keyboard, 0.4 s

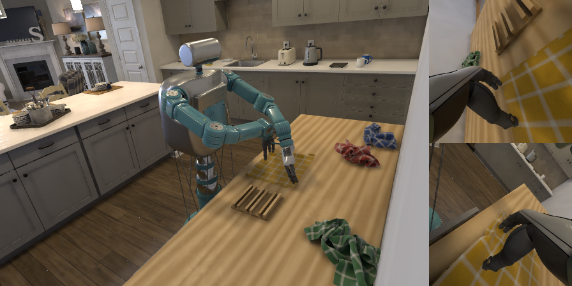R 215 713 1304, 0 100 -4, 46 4 89, 80, tips 15 -1 125, 22 94 125, 4 94 125. L 298 723 1099, 34 94 2, 19 -9 98, 80, tips 15 1 124, 21 -94 125, 5 -94 125. Base. Camera 1616, -5 43 90, 99 11 0

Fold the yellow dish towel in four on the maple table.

L> d16 f2 w19
